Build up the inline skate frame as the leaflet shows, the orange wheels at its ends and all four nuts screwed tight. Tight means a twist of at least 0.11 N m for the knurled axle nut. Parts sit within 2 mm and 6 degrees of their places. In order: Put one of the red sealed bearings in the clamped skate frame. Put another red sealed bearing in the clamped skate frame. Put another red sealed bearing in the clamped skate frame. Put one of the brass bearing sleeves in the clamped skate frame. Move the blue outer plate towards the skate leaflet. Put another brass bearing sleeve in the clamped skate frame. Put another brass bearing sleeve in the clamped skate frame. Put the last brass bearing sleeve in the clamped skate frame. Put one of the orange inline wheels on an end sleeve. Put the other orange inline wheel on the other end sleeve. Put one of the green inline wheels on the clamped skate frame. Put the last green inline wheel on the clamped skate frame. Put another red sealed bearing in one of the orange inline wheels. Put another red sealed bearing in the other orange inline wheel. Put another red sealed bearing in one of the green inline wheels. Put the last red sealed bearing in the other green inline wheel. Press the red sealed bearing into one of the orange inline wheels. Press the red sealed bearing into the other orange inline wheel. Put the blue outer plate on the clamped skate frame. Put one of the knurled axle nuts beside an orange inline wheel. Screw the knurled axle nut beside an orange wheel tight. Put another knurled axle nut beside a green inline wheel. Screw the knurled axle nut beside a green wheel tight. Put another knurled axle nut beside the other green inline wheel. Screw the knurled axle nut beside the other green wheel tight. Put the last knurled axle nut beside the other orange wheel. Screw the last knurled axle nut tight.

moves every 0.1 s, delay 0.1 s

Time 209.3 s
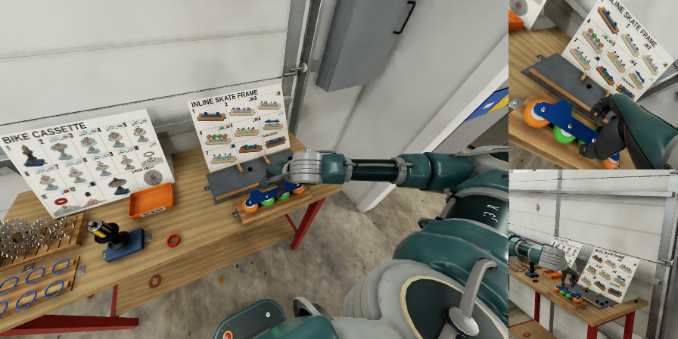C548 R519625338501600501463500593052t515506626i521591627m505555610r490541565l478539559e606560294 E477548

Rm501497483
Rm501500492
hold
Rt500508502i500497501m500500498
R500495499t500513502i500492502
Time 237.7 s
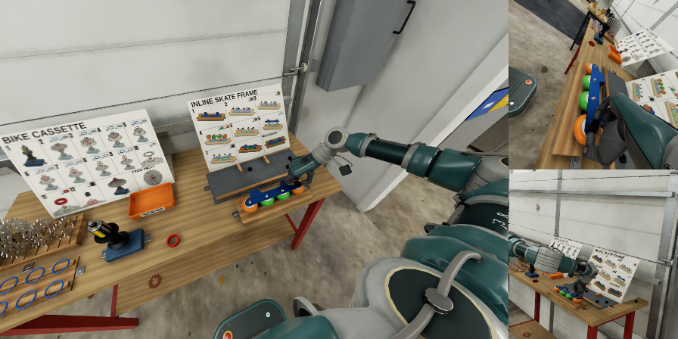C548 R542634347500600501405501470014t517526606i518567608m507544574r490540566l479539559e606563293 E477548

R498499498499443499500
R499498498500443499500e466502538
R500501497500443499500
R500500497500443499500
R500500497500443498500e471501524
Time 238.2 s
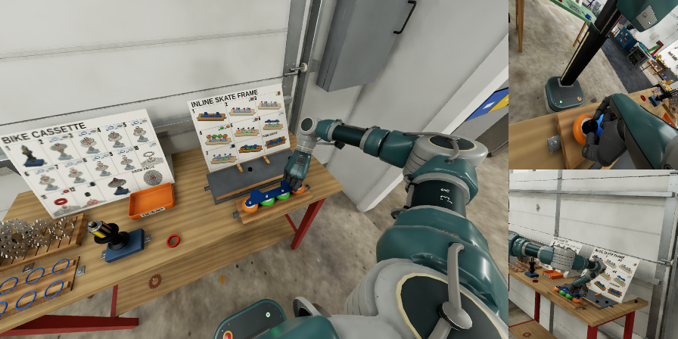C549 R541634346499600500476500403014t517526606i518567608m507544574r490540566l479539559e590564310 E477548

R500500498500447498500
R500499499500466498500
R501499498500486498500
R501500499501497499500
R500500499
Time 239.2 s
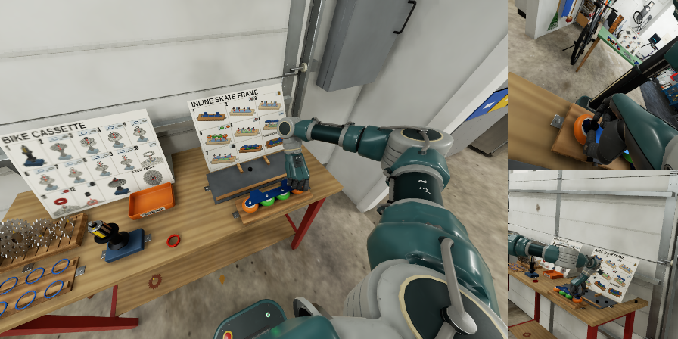C549 R542634346500600500525500403008t517530606i518563608m507544574r490540566l479539559e584564315 E477548

R499500499500502500500t500500499i500497498r500500499
R499500499500506499500t501504497i502492496m500500498r500500497l500501498
R499499499500524500500t501509495i502488494m500500497l501500497
R500499500500544500500t501510496m500500497r500500497l501500497e517499487
R500499500500554501500t501511495i502487494m500500497r500500497l501500497
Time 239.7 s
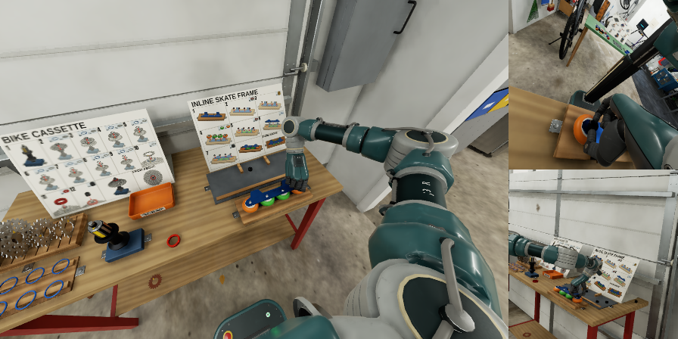C549 R542634346501600500491500400006t517531605i518562607m507544571r490540563l479539557e588564313 E477548

R500499500501556500500m500500497r500500497
R500499500501557500500m500500497r500500497l500500498
R500500499501557500500m500500497r500500497l500500498
R501500499501557501500
R501500499501556501500m500500497r499501498l500501498
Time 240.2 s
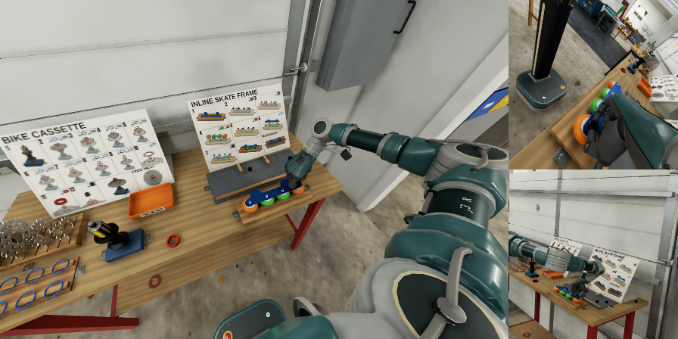C548 R542634347501600501411502455006t517532606i518561608m507544566r491540559l479539553e603563297 E477548

R501500498500556501500
R500500498501554500500
R500500498501547500500m500501498r500501499l500501499
R500500498501539501500
R500500498500534501500
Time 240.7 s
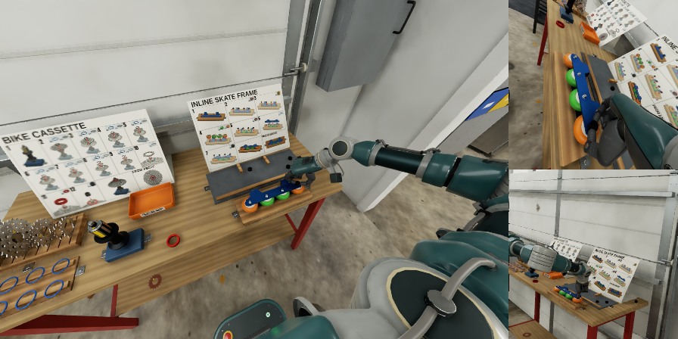C548 R542634348502600501406501535006t517532606i518561608m507545563r490541557l479541552e612559283 E477548

R499500497500532500500r500501499l500501499
R499500497501532500500
R499500497501531500500
R498500497500531500500
R498500497500534500500
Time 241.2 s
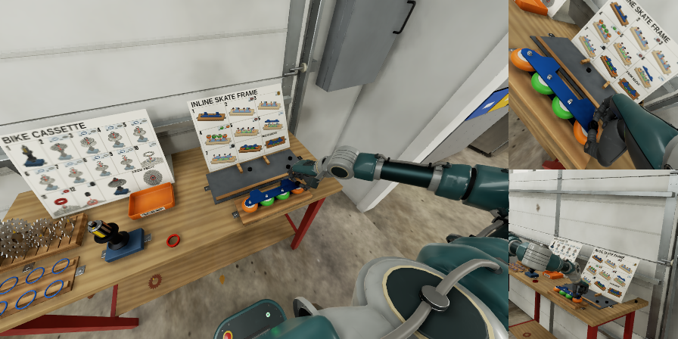C548 R543634347501600500445500584006t517532606i518561608m507545563r490542556l478542551e615557278 E477548

R498500497500537500500
R498500498500540500500
R498500498500546500500
R498500498500552499500e479512539
R498500498500555499500
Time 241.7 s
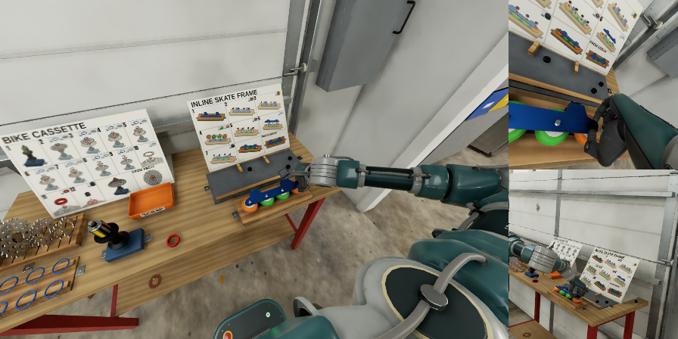C548 R543634347501600500520500598006t517532606i518561608m507545563r490542556l478542551e609561289 E477548

R497500499500556499500e466510548
R498500499500557499500
R498499499500553499500
R498499499500534499500
hold
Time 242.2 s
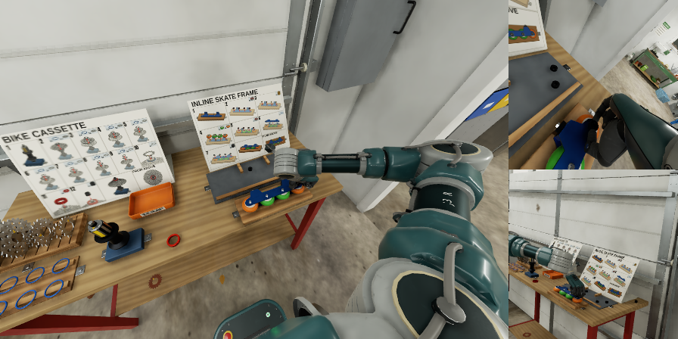C548 R543634346501600501588499548006t516532606i518562608m507545563r490542556l478542551e596565306 E477548

hold
R498499500499500500500
hold
hold
R499499500500499500500t502508496i502490495r500501500
R499499500500494500500t501503499i501496499
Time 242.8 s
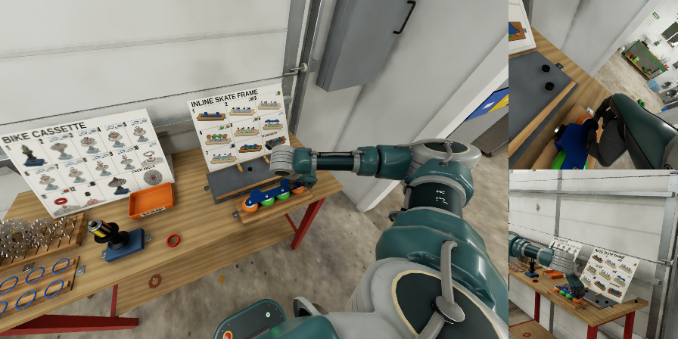C548 R543634346501600500590499544006t516532606i518562608m507545563r490542556l478542551e593566308 E477548

R499500500499476500500t500499500i500501500r500499500
R499500500499456500500t500498500r500499500
R500499499500445499500t500498500i500502499
R501499499500443499500t500497500i500502499
R500499499500443500500t499496500i499504500
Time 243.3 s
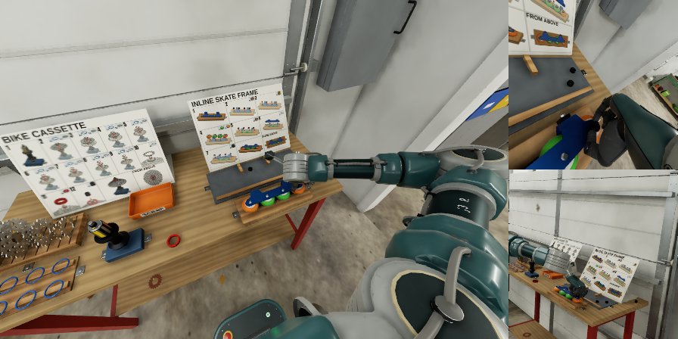C548 R543634347501600500556499583009t517530606i518563608m507545563r490542556l478542551e603564298 E477548

R500499499500444500500
R500499499500450500500t500499500m500499503r500499502l500499501
R499499500500457500500t501500500i500501500m500499507r500497503l501498505
R499499500500461501500m500498507r500499506l500499504
R499499500500465501500m499500506l501498504
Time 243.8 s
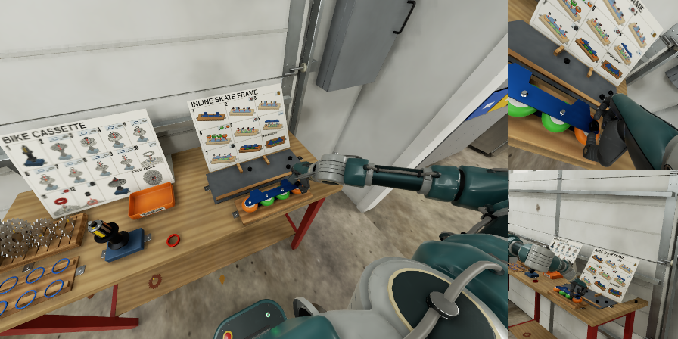C548 R542634347503600500467501594014t516526606i517567608m507544566r490540558l478541552e614558280 E477548

R500499500500467501500m499500505r500500503l500499504
R499499500500468501500r500500502l501499504
R499499500500468501500m500500502r500500502l500500502
R498500499500467500500r500500502l500500502
R498499499500466500500r500500502l500500501
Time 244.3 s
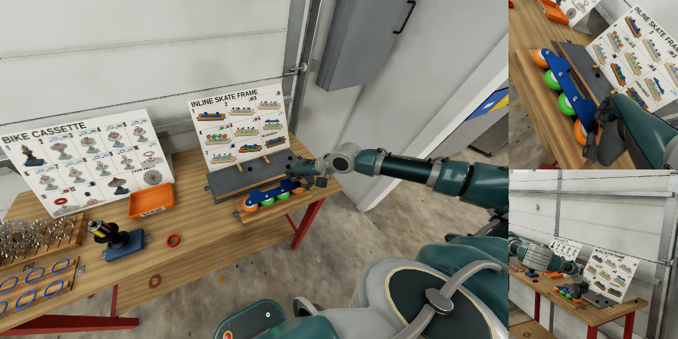C548 R543634347501600500419501559014t517526606i517568608m506543574r490540564l479539559e614557279 E477548

R498499499500464500500
R498499498500457500500
R498499498500449500500e482508534
R498499499500445500500
R498499499500444500500
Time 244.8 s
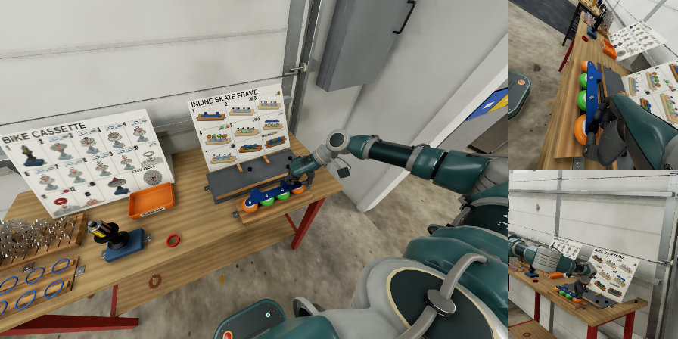C548 R542634347501600501401501490014t517526606i517568608m506543574r490540566l479539560e608561290 E477548

R498500497499443499500e469507538
R499499497499443499500
R499499498500443499500
R500500498500443498500e468502529
R500500497500443498500
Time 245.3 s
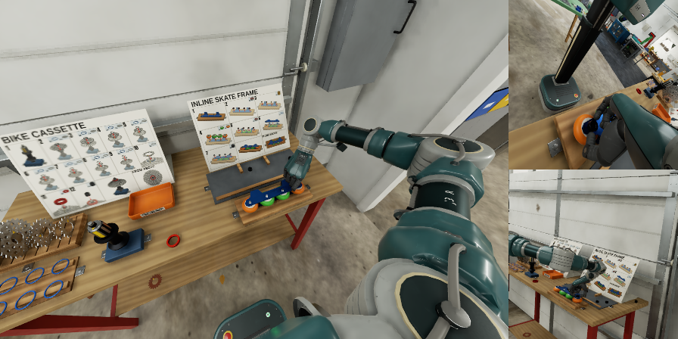C549 R541634347499600501457500410014t517526606i517568608m506543574r490540566l479539560e593564308 E477548

R500499498500447498500
R500499498500466498500
R501499499500486498500
R501500499
hold
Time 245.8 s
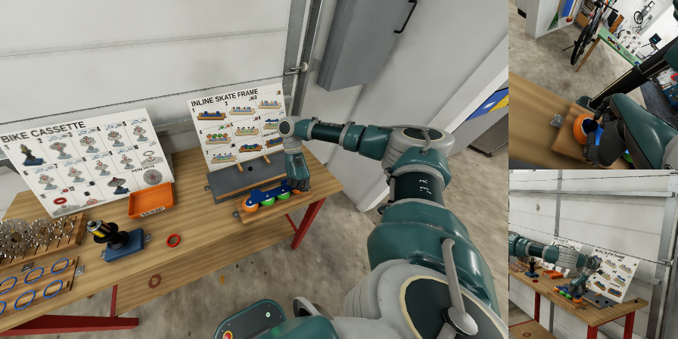C549 R542633346500600499527499404014t517526606i517568608m506543574r490540566l479539560e584564315 E477548

hold
hold
hold
R500500499
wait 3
R499499499501501501500t501505500i501495500
R499499499501502501500
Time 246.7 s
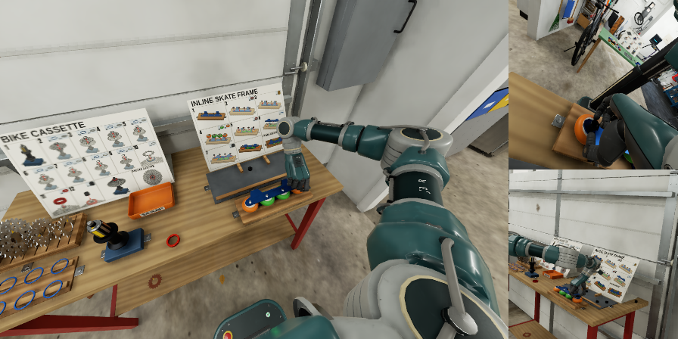C549 R542633346500600500526500403012t517527606i518566608m506543574r490540566l479539560e584564315 E477548

R500499498500503500500i501495500
Rt500502500i500500499
R499499499500502500500t500498500i500499499
R499499499500506500500t500501498i500495497m500500499r500500499l500500499
R499500499500524500500t501506496i502490495m500500497r500500497l501500497
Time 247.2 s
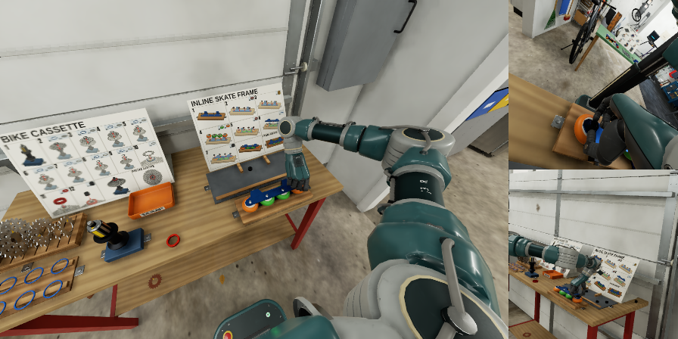C549 R542633346500600500520500402008t517530606i518563608m506543574r490540565l479539559e585564315 E477548

R499500500501544500500t501510495i502487494e516498488
R500499500501554500500i502489495m500500497r500500497l501501497
R500499500500556501500t501511496i502488495m500500497r500500497l501500497
R500499500500557501500m500500497l500500498
R500500500501557501500m500500497r500500497l500500498
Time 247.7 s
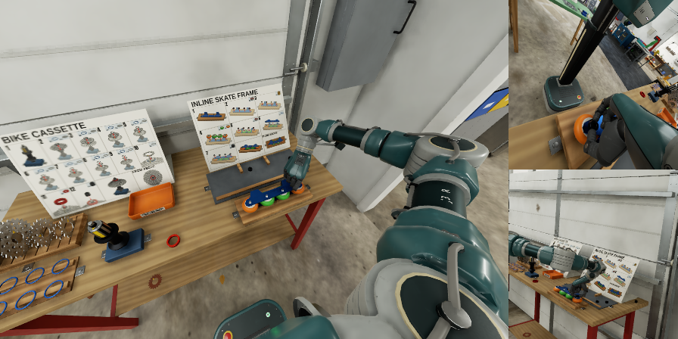C549 R542634347501600500435501424006t517532606i519562608m506543568r491540561l479539555e597564305 E477548

R500500499501556500500m500500497l500500498
R501500499501556500500
R501500499500556501500m500500497r499501498l500501498
R500500499501554501500
R500500498501546500500
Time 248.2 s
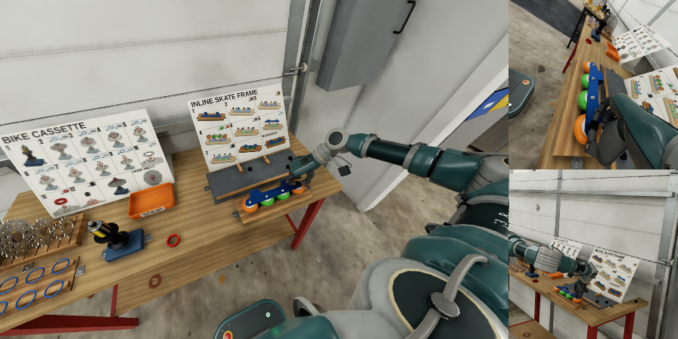C548 R542634348501600500400501504006t517532606i519562608m506543565r490540558l479540552e609561289 E477548

R500500498501538500500t502510495m500501499r500501499l500501499
R500500498500534500500
R499500498500533500500
R499500498500532500500m500501499r500502499l500501500
R499500498501531500500
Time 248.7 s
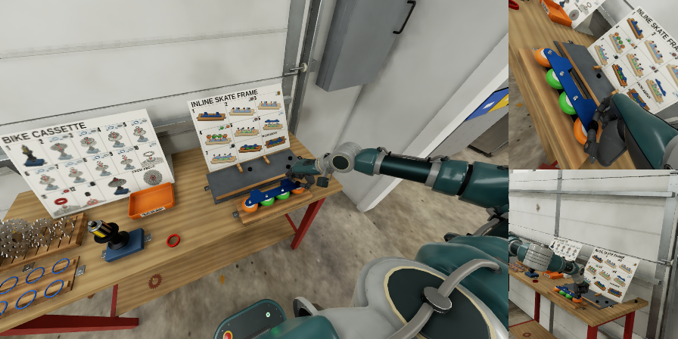C548 R543634348502600500428501570006t517532606i519562608m506545563r490542556l478541551e614557278 E477548

R498500498501531500500
R498500498500534500500
R498500498500537500500
R498500498500540500500
R498500498500546500500
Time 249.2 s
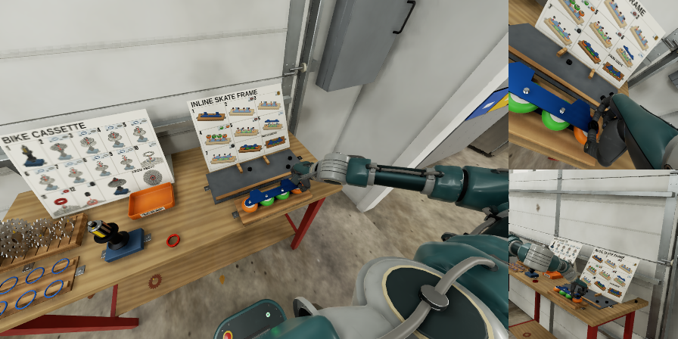C548 R543634347501600500476500597006t517532606i519562608m506545562r490543556l478542551e614557280 E477548

R498500498500553500500e479512539
R498500499500556500500
R498500499500556499500e466512547
R498500499500556499500
R498500499499553499500
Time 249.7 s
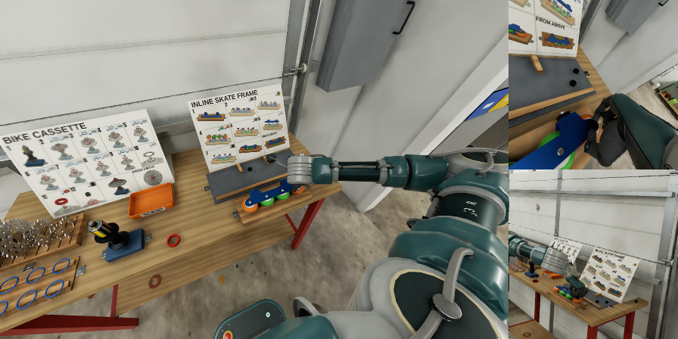C548 R543634347500600501565499576006t517532606i519562608m506545562r490543556l478542551e603563298 E477548

R498500499499534499500
R498500500499514499500
hold
hold
R499500500499498499500t503508496i501490495
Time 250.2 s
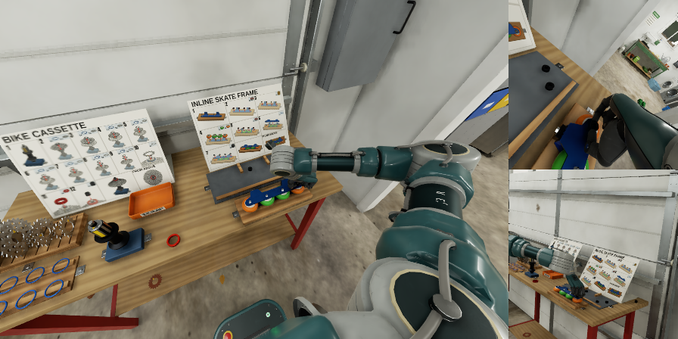C548 R543634346501600501590499544006t517532606i519562608m506545562r490543556l478542551e593567308 E477548

R499500500499494499500t501503499i500497499
R499500500500476500500t500499500i500501500
R500500501499456500500t500498500
R501499499499445499500t500497501i501502500
R501499498500443499500t499497500i500503500
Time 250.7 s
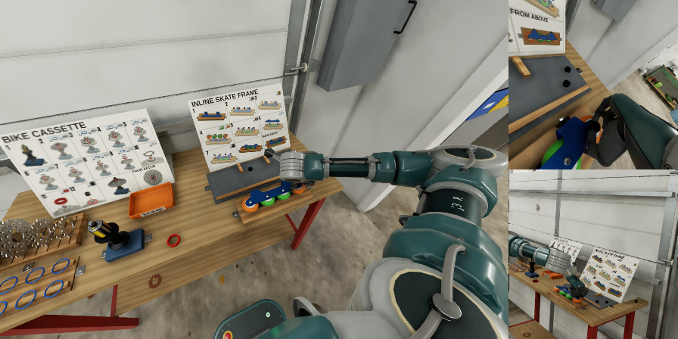C548 R543634347501600500564499577009t517530606i518563608m506545562r490543556l478542551e599565302 E477548

R500499498500443500500t499496500i500504500
R500499499500444500500
R500500500500450500500t500499500i499502500m500499503r500499502l500499501
R500500500500457500500t501501500m500499506r500497503l501498505
R499499500500462501500t501501500r500498506
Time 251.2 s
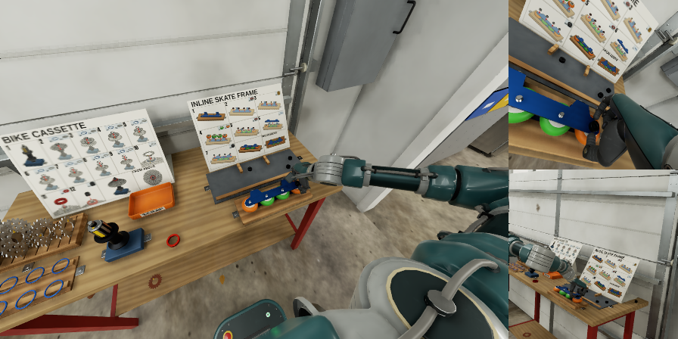C548 R543634347502600500473501596015t516526606i518567608m506544564r490542557l478541552e613558282 E477548

R499499499500465501500m500499505
R499499499500468501500l500500502
R499499499500469500500i500498499
R499500498500469500500
R498500497500467500500i501496498
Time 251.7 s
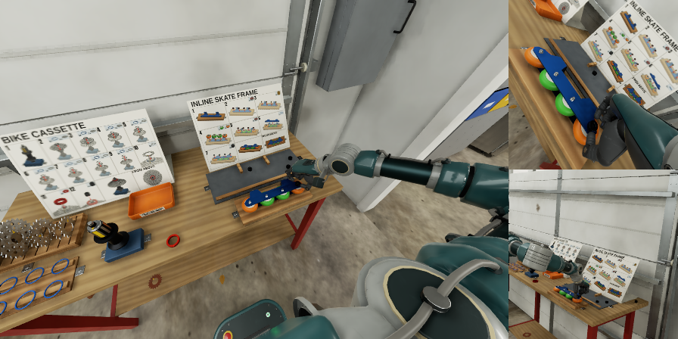C549 R543634348502600501423501564015t517527606i517570609m506543570r490541562l478540557e614557278 E477548

R497500496499466500500i501495498
R495500494499464500500
R495501492498456500500i502494498
R497499497499449500500r500500501e481508534
R497499500499445500500i500501501m500500502r500500502l500499501
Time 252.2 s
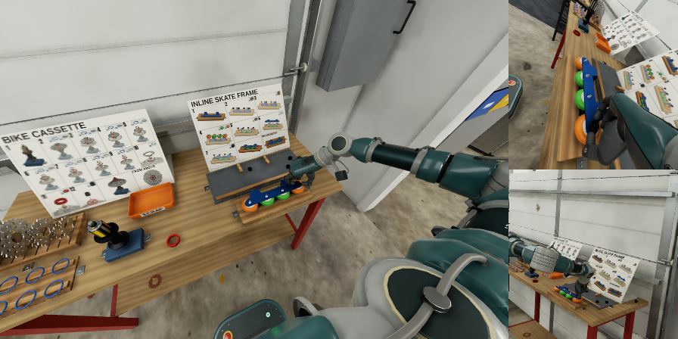C548 R542635348501600501400501492012t517527606i518565607m506543570r490541562l478540557e609561290 E477548

R497499500499444500500i499502501m500500503l500500501e471508541
R498500498499443499500r500500502l500500501
R499499497500443499500r500500502l501500501
R499499497499443499500m500500501e466504534
R500499497499443498500i499501500
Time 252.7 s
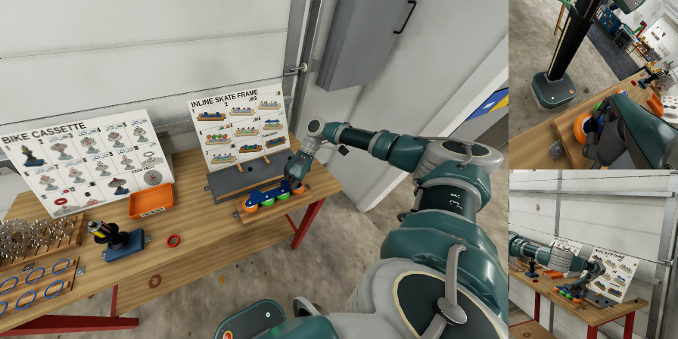C549 R541635347499600501446501416013t517527606i517567607m506543573r490540565l479540558e597564304 E477548

R500499498500443498500l500500501
R500499497500445498500i500501500
R500498498499463498500
hold
R500499499500497499500i500499500
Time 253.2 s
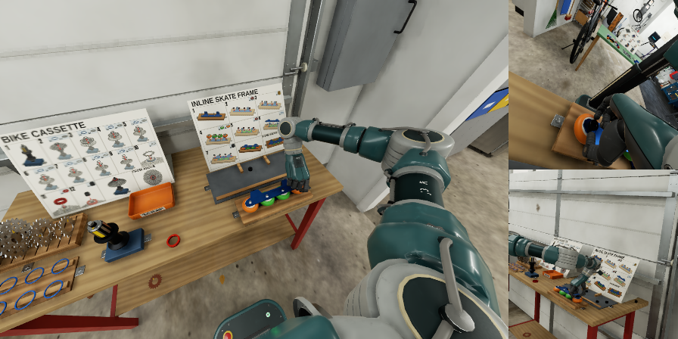C549 R542634346500600500526500403013t517527606i517568608m506543574r490540566l479539559e585565315 E477548

hold
hold
R499499499500501499500t500502500i500498500
R499499499500502500500t500505500i500495500
R500500499500503500500
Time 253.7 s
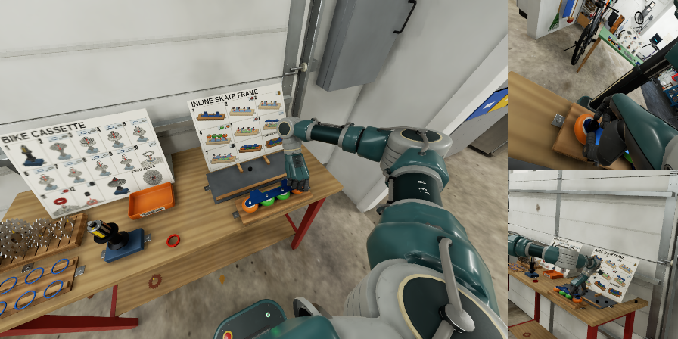C549 R542634346501600500526500403012t517528607i517566608m506543574r490540566l479539559e584565315 E477548

R500500498501503500500i501495500e500498500
R500499499501503500500i500501500e500498500
R500499499500506500500t501501498i501496498e501497500
R500500499500523500500t501510494i502487493m500501498r500500498l500500498
R499499500500543500500t503518490i504480488m500500497r500500497
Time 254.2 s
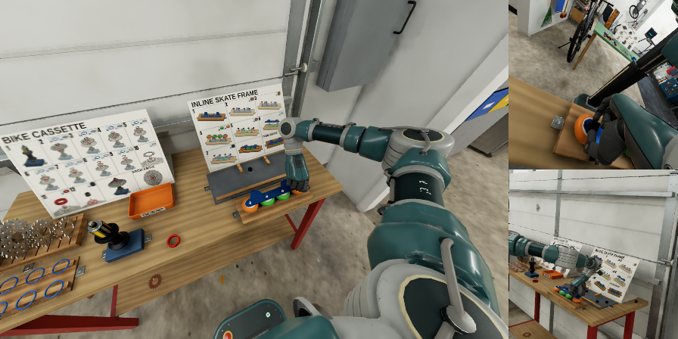C548 R542634346500600500516500401007t517531606i518563607m506543574r490540566l479539559e585564315 E477548

R500499500501554500500t503520489i505480487m500500497l501500497
R500499500501556501500t503522488i505478487m500500497r500500497
R500499500500556501500m500500497r500500497l501501498e529495473
R500499499500556501500m500500497r500500497l500500498
R500499499501556500500i505478486m500500497r500500497l500500498
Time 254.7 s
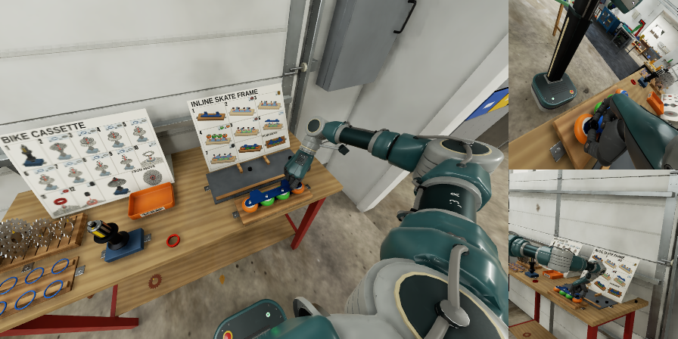C548 R542634347501600500429501430005t517532606i518562608m506543568r490540561l479540555e597564305 E477548

R500500499501556500500
R501500499501556501500m500500497r500501497l500501498
R500500499501554501500
R500500498501547500500
R500500498501539500500m500501498r499501499l500501498
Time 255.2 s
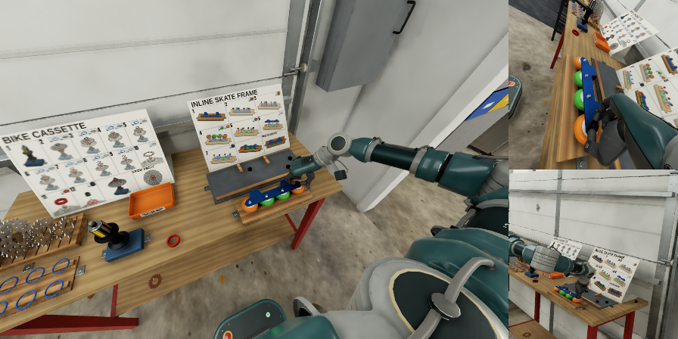C548 R542635348501600501402501520005t517532607i518561608m506543564r490541557l479541553e611560286 E477548

R500500498500535500500
R499500498500533500500
R499500498501531500500m500501500r500501499
R499500498501531500500
R499500498500532500500
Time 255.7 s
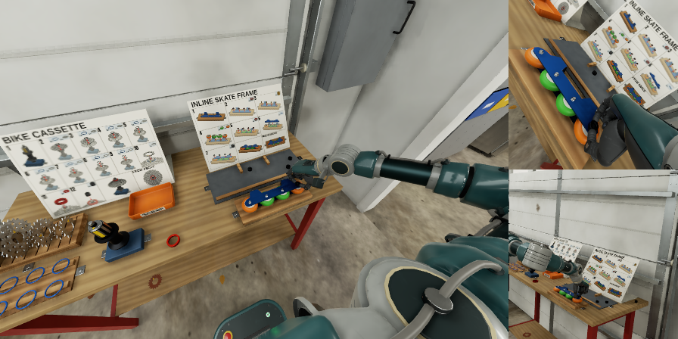C548 R543634347501600501431500573006t517532607i518561608m506545563r490542556l478542551e614557278 E477548

R499500498500534500500
R498500498500536500500
R498500498500539500500
R498500498500545499500
R499500499500552499500e480512538
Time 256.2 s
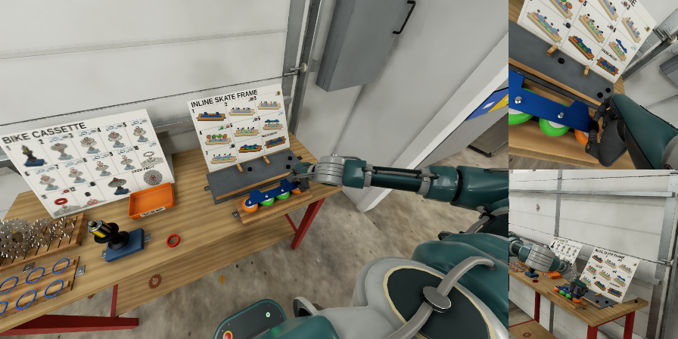C548 R542634347501600500498500600006t514532607i518561608m506545563r490543556l478542551e612560285 E477548

R499500498500556499500
R499500498500551499500t509522486
R499500498500532499500
hold
hold
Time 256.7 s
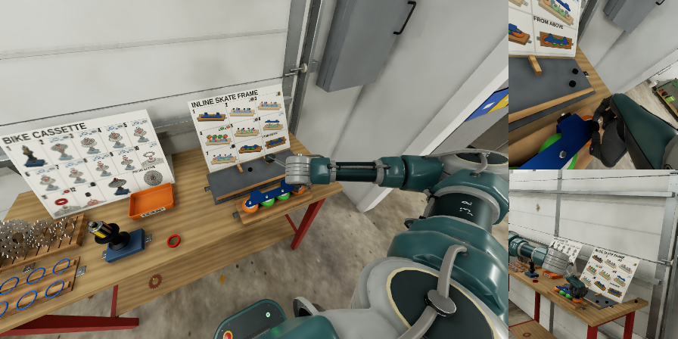C549 R543635347501600501561499580005t508533606i519561608m506545563r490543556l478542551e602565299 E477548

R500500498499503499500t514522485i504479485e496497505
R500500498499514499500
R500500498500525500500
R500500497500531500500
R500500497500531500500t516523484
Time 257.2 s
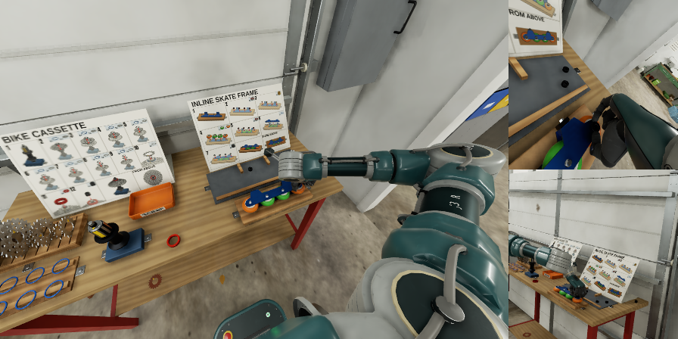C549 R543634347501600501577499564005t507533607i519561608m506545563r490543556l478542551e598565303 E477548

R500500496499521499500
hold
hold
hold
Rt503516490i502484491
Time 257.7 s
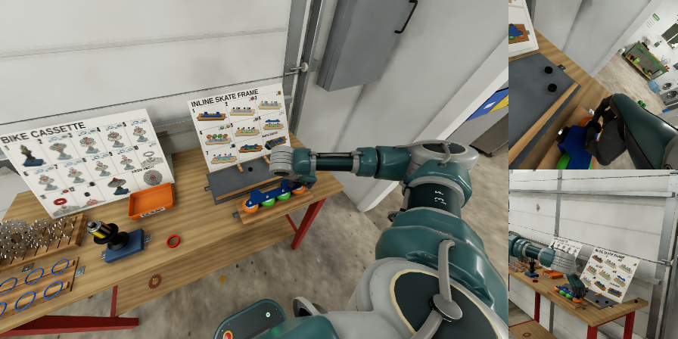C549 R543634347502600501590498544001t523536606i519559607m506545563r490543556l478542551e593567307 E477548

Rt494498501i501496498
Rt492484510i500505501
Rt492483510
Rt493484508i500505500
Rt494484507i500504501
